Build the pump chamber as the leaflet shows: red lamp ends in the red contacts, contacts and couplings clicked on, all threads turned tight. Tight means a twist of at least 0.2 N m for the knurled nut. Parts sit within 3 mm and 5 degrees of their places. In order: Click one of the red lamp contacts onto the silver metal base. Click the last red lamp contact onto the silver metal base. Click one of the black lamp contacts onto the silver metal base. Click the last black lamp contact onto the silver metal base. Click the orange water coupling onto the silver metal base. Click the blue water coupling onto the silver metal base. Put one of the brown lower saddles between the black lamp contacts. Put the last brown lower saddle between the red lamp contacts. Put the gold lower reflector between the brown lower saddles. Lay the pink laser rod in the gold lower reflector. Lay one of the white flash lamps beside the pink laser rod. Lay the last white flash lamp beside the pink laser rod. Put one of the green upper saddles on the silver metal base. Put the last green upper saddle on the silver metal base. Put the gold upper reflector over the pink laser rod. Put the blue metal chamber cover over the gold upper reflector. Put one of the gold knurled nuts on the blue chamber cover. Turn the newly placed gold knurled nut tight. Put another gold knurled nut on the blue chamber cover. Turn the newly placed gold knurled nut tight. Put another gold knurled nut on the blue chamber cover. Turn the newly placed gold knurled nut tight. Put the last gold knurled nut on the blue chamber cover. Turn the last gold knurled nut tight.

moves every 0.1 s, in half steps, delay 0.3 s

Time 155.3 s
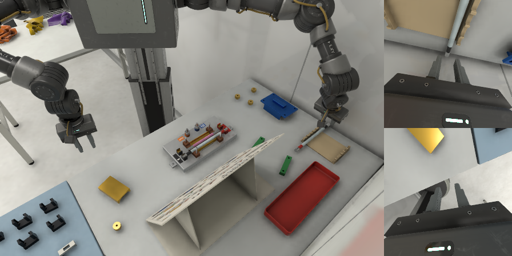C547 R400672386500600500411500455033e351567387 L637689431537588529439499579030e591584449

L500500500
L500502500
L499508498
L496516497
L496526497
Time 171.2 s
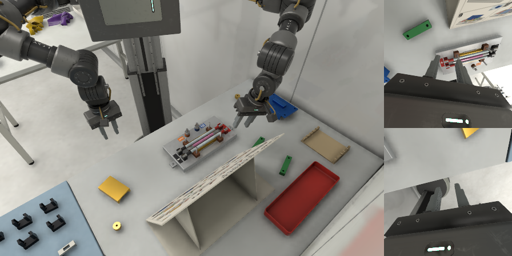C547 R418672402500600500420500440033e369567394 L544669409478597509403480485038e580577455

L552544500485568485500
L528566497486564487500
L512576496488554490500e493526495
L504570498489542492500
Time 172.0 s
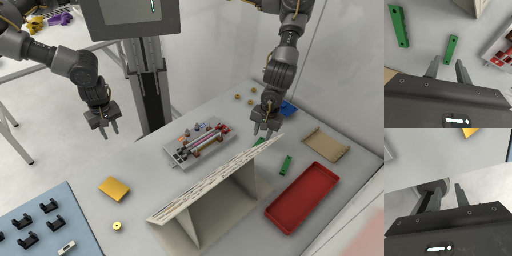C547 R418672402500600500420500440033e369567394 L562688409500600501422500562038e579582454

hold
hold
L497506504
L496514505
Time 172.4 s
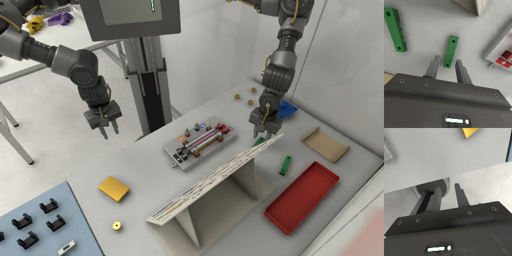C547 R418672402500600500420500440033e369567394 L562690409500600500423500564038e579583454

L496526505501498502500
L496534502
L498528501
L500516500499500498462
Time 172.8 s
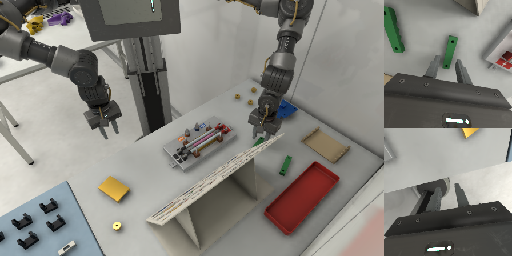C547 R418672402500600500420500440033e369567394 L561693409500600500422500563038e578585454

hold
L498502501500500500500
hold
L500502500
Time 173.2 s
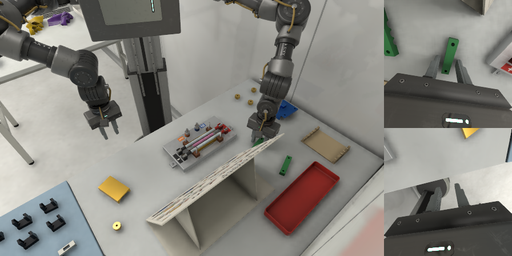C547 R418672402500600500420500440033e369567394 L561697410500600500422500563038e577588453

hold
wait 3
L500492500
L498478501500498500500
L487458498500490500500
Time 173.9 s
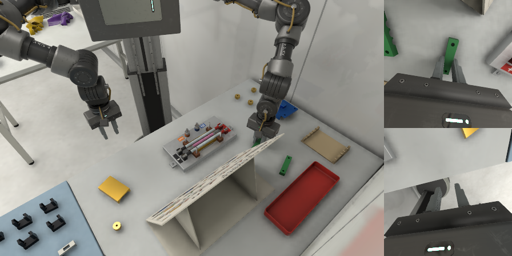C547 R418672402500600500420500440033e369567394 L561698410500600500422500563019e577588453

L473442496500480500500
L455432496500470500500
L441430495500460500500
L428434492502452499500
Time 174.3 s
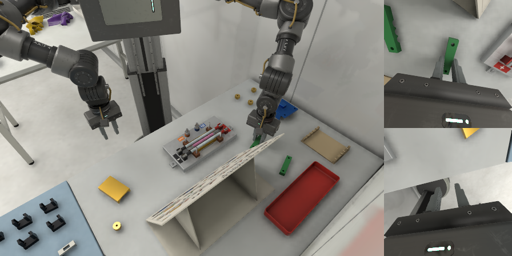C547 R418672402500600500420500440033e369567394 L558690409500600500418500557019e578584454

L421444491502450499500e474474464
L411462490501448502500
L403478487501448502500
L400492489502448499500
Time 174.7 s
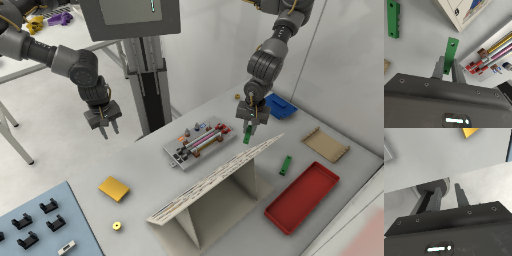C547 R418672402500600500420500440033e369567394 L544676408500600500404500527019e576578450

L395498489500448500500
L392500488500446500500e434512442
L395500489500448500500e426492439
L397498488500450500500e424494445
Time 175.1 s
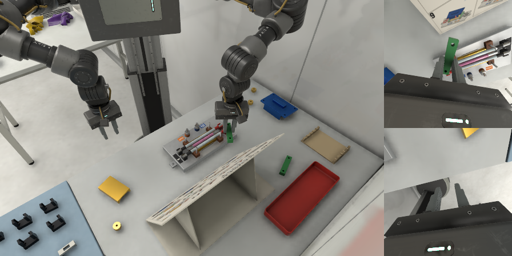C547 R418672402500600500420500440033e369567394 L523673405500600500401500488019e566579439

L402500490500452500500e426508453
L417508491500458500500e433516463
L438516494501468502500e451518476
L464516496499480503500
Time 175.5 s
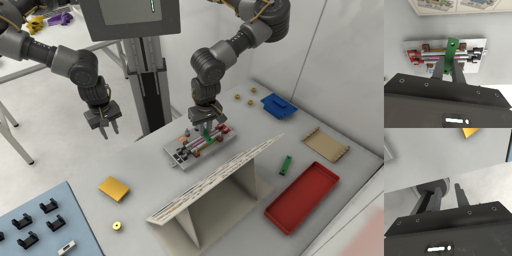C547 R418672402500600500420500440033e369567394 L501673402500600500412500453019e549580427

L486514498
L496508500
L501504502500500500500
L501500502
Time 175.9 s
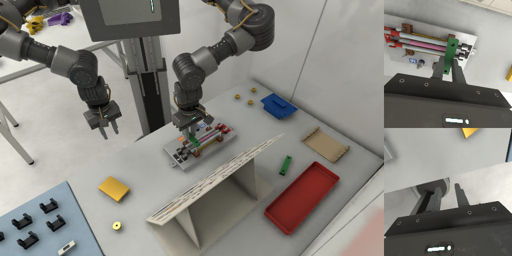C547 R418672402500600500420500440033e369567394 L491676401500600500421500439019e542583424

hold
hold
L500504500500498500500
L500510500
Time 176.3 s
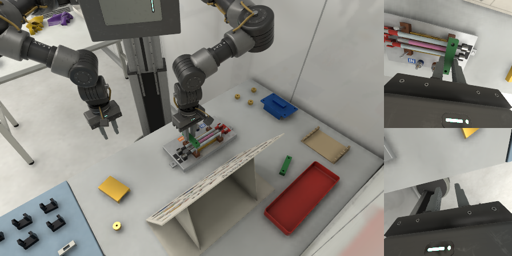C547 R418672402500600500420500440033e369567394 L491677402500600500421500439019e542584424

L500516500
L500522500
L501536502
L501544502
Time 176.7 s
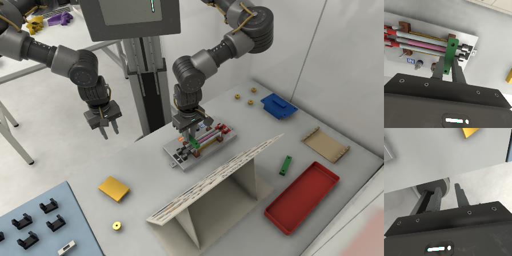C547 R418672402500600500420500440033e369567394 L491679401499600500421500438019e542585424

L500536500
L498522501
L500508500499500498500
hold
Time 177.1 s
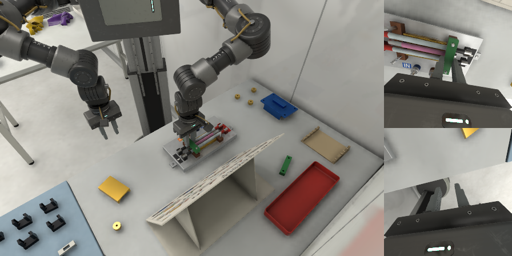C547 R418672402500600500420500440033e369567394 L492687402500600500421500438019e541591424

hold
L500500500500500500513
L500498500
hold
hold
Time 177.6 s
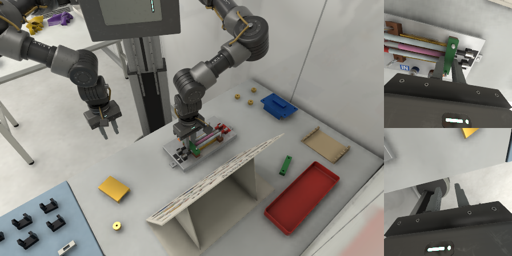C547 R418672402500600500420500440033e369567394 L492688402500600500421500438019e540591424

hold
hold
hold
L500490500
L503478501500498500500
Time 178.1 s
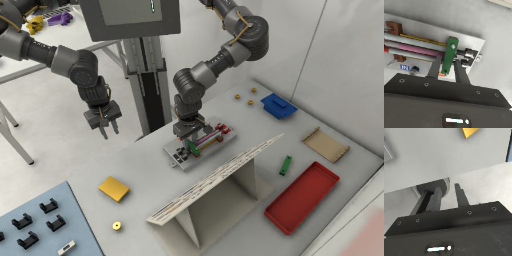C547 R418672402500600500420500440033e369567394 L492688402500600500421500438032e540591424

L517462502500488500500
L536454504500478500500
L565456507500462500500
L587464511500450500506e570464536
L601480513501444502500e575472544
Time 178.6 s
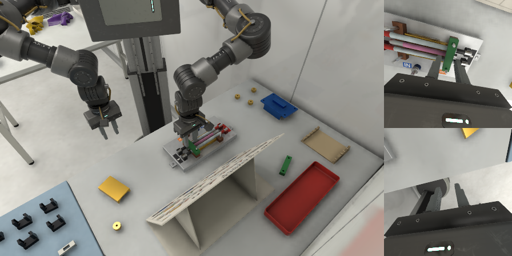C547 R418672402500600500420500440033e369567394 L494682402500600500425500434032e545587425

L600492511501444502500e574486552
L603498512502444499500
L602498510502446499500
L605500502500444500500
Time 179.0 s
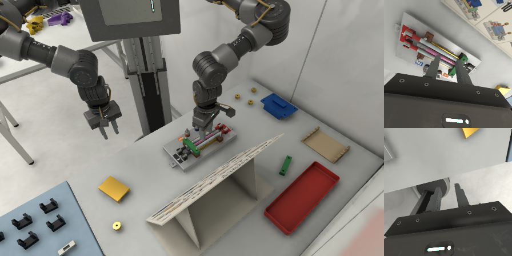C547 R418672402500600500420500440033e369567394 L513676404500600500454500411038e561581435

L605500495500442500500
L603500482500442500500
L600500475499444498500
L599500469499446498500
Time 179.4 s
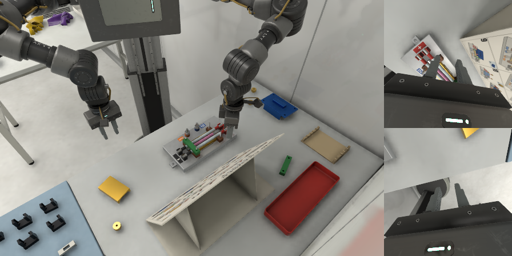C547 R418672402500600500420500440033e369567394 L535676405500600500495500400038e573581447

L598500467502444499500e504496507
L598504467500444500500e498498496
L598510467499444498500
L591526471499444498500
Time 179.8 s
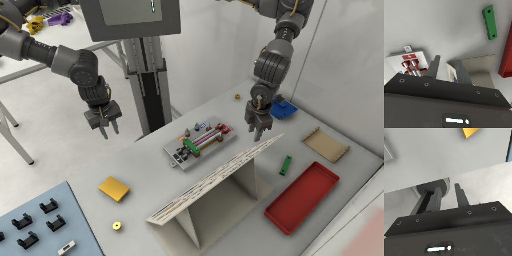C547 R418672402500600500420500440033e369567394 L557676400499600500536500407038e576582451

L580540472499446498500
L568552478499454498500
L552554482499464498500
L528542490499480498500
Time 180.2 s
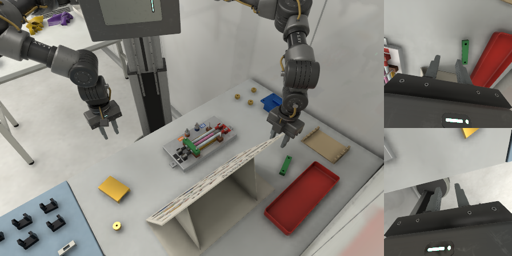C547 R418672402500600500420500440033e369567394 L577679393499600500571501430038e573586447

L511526494499492498500
L502512499
hold
hold
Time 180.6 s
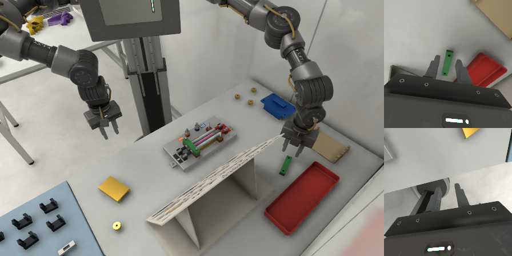C547 R418672402500600500420500440033e369567394 L586689390499600500585501447038e565594441

hold
L499510498
L499518498
L500528500
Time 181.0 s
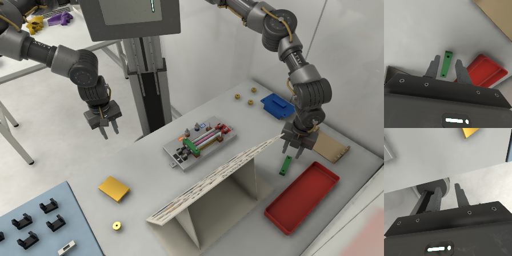C547 R418672402500600500420500440033e369567394 L586690390500600500585500448038e565594441

L500532500
L500526500
L499514498500500500462
L500506500
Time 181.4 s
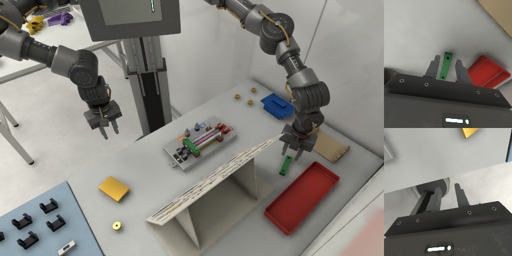C547 R418672402500600500420500440033e369567394 L586695390500600500585500448038e561599439

L498504501
hold
hold
hold
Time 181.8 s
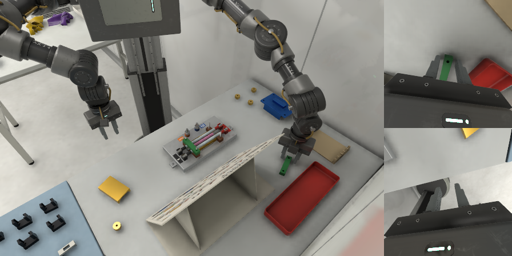C547 R418672402500600500420500440033e369567394 L586698390500600500585500448023e558601438

hold
L500492500
L500478500500504500500
L499456503500512500500
L498434505500522500500
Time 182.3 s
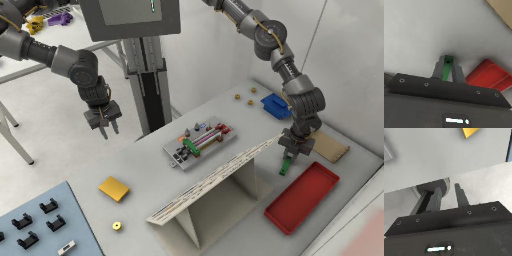C547 R418672402500600500420500440033e369567394 L586698390500600500585500448019e559600438

L492418511500538500500
L485414515500554500500
L470430525501562502500
L453452536501564502500e542448541
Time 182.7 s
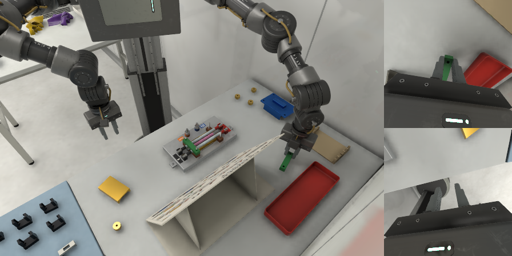C547 R418672402500600500420500440033e369567394 L586687390500600500578500437019e569590444

L433476540501564502500
L417492539501566502500
L408500532501564502500
L406500527501562502500
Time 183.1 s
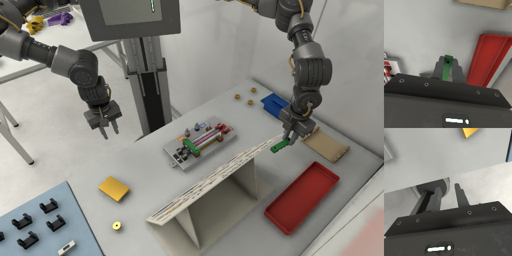C547 R418672402500600500420500440033e369567394 L578674396500600500542500409019e578579453

L403500526500564500500
L403500526500564500500
L401500527501564502500
L401500527503566501500e474496468
